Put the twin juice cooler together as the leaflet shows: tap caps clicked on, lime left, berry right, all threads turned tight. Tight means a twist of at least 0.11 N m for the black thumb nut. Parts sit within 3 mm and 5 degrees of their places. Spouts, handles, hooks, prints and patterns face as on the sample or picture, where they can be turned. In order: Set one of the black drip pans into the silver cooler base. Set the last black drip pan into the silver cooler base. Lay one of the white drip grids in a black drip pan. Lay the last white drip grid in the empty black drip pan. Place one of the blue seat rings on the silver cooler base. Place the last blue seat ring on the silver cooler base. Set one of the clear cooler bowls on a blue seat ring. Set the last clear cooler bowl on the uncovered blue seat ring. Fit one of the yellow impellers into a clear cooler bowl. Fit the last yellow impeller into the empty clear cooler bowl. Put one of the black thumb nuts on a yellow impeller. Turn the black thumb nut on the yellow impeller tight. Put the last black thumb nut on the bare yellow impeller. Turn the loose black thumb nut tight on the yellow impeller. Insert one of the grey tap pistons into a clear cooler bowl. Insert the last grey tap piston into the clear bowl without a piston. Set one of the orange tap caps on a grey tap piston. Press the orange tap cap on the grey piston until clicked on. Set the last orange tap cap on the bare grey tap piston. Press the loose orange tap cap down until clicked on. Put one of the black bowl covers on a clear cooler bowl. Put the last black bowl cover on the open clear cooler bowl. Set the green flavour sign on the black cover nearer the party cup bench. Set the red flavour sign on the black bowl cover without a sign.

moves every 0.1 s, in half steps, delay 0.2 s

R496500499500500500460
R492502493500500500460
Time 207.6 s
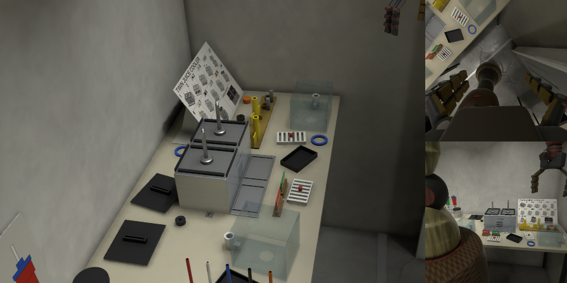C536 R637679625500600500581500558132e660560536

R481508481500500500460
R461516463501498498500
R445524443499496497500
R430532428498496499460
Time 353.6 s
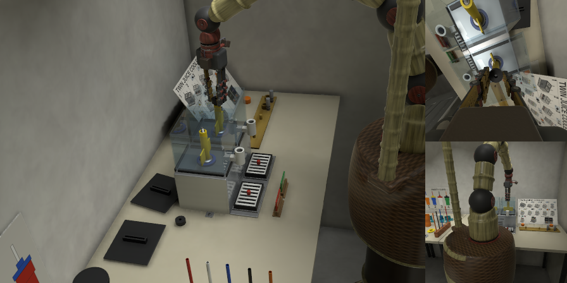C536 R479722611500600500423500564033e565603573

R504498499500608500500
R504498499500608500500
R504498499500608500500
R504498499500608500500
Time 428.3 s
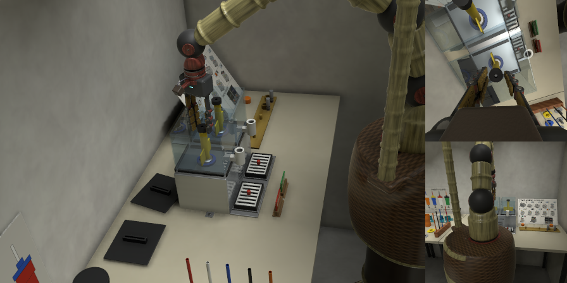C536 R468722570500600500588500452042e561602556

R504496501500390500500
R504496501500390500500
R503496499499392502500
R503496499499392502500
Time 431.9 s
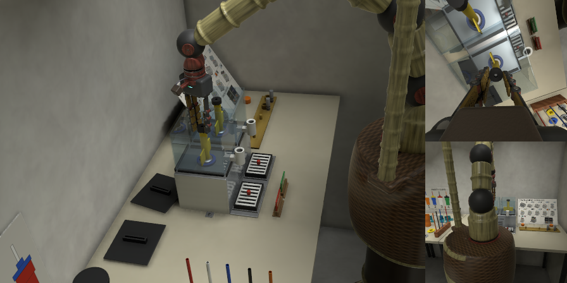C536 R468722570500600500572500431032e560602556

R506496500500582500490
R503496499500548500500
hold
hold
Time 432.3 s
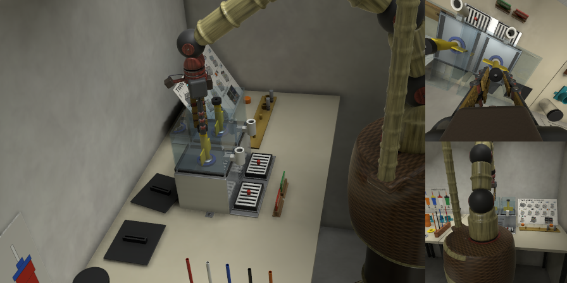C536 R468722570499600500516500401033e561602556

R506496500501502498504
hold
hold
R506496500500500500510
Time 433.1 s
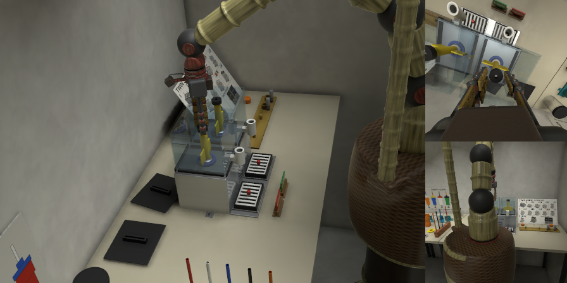C536 R468722571500600500512500401042e561602556

hold
hold
hold
R504496499500468500500
R504496499500434500500
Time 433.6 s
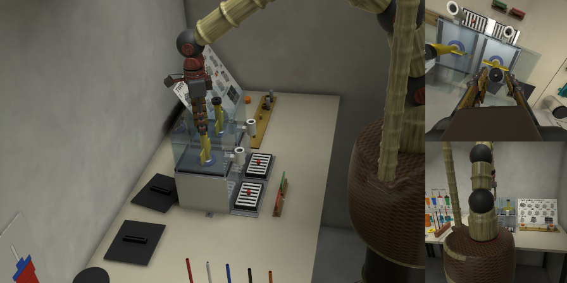C536 R468722570500600500512500401042e560602556

R504496499502410501500
R504496499501398503500
R504496499500392500500
R502496501500390500500
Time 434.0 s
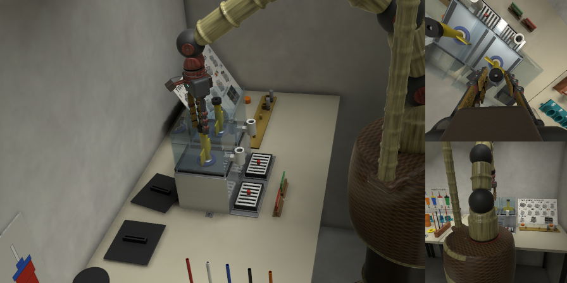C536 R468722570500600500552500415042e560602556

R502496501500390500500
R504496499500392500500
R504496499500392500500
R504496499500390500500
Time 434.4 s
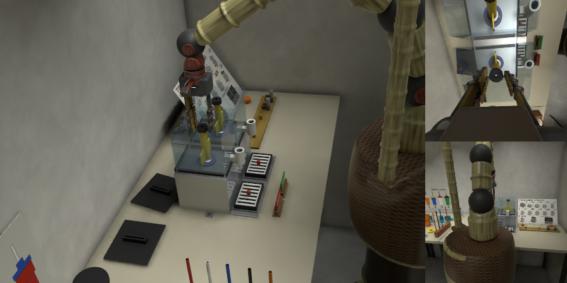C536 R468722570500600500598500481042e560602556

R503496499500390500500
R503496499500392500500
R504496501500392500500
R504496501499390502500
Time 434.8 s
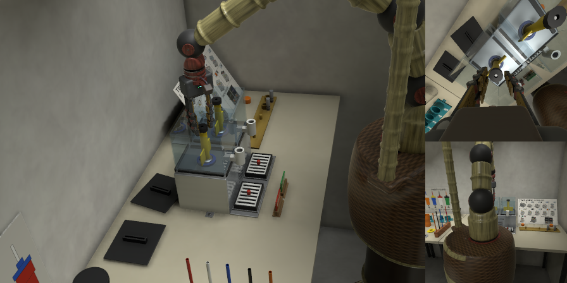C536 R468722570500600500581500559042e560602556

R504496499499390502500
R504496499500394500486
R503496499502404501500
R501496498502422501500
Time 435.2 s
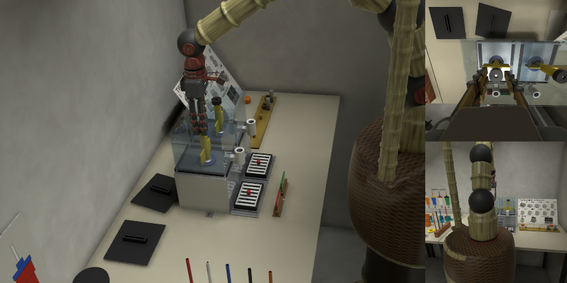C536 R468722571499600500511500599042e561602556

R503496499500456500500
R504496501500484500500
hold
hold
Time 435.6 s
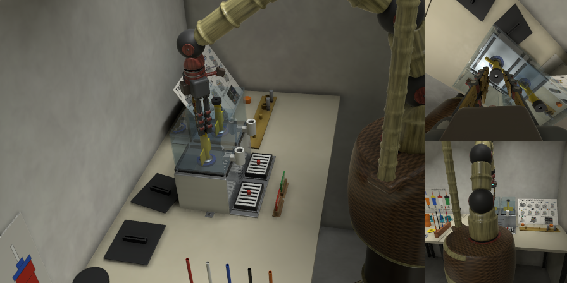C536 R468722571500600500456499590034e560602556

R505496497500502500493
R505496497500502500504
hold
hold
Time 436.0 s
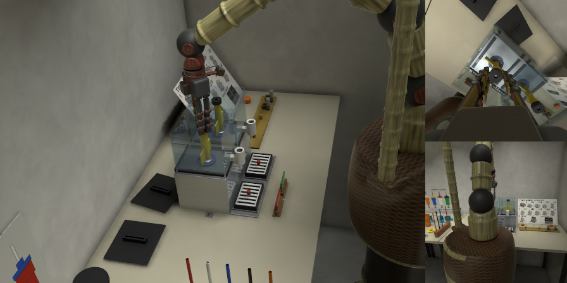C536 R468722571500600500455500589033e561602556

R505496497500532500500
R505496497500558500500
R503496497500544500500
hold
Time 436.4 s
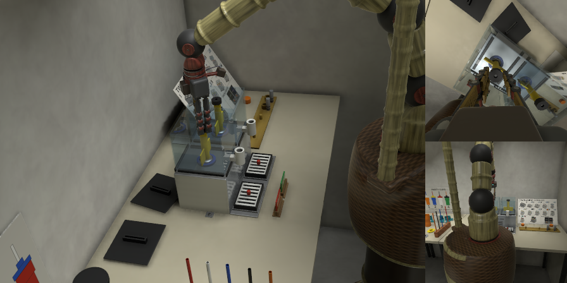C536 R468722571500600501469499595033e561602556

hold
R501496498497504501500
hold
hold
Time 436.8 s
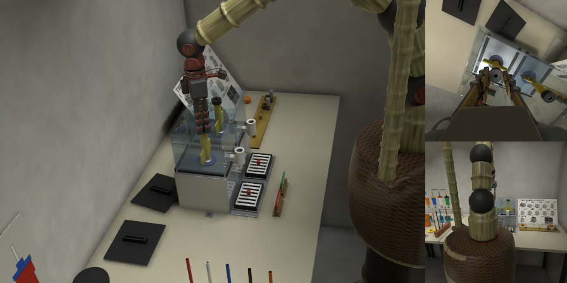C536 R469722571500600501480499598032e560602556

R501496498499502502510
hold
hold
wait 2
R504496499
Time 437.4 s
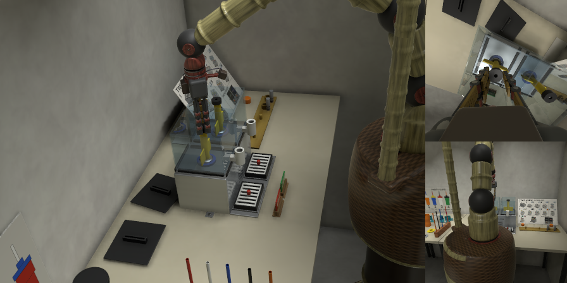C536 R468722571500600500481500598034e560602556

hold
hold
hold
hold
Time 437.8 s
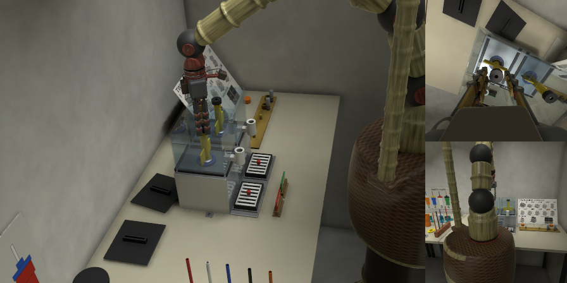C536 R468722570499600500482500598043e561602556

R503480499
R504462499500500500507
R507452504
R510456514
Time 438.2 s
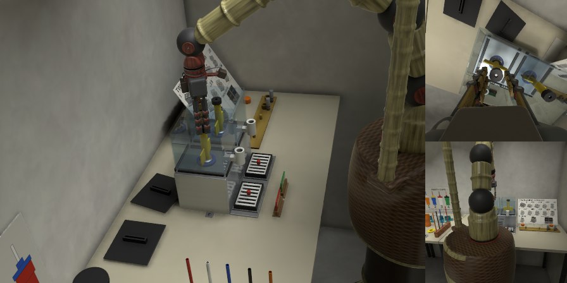C536 R468720570499600500482500598043e561602556

R517462533500502500500
R525468554
R540472580500504500500
R551476600499506502500
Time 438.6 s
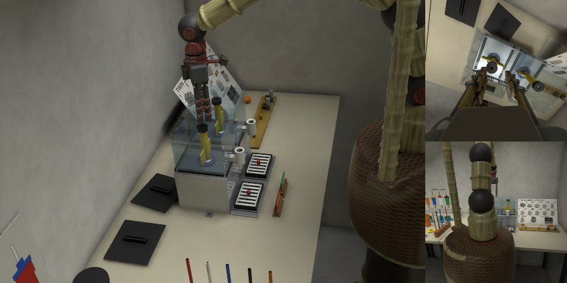C536 R470712574499600500482500598046e565598557

R556486610499506502500
R556494614502506501500
R555498614502508501500
R555496614502508501500
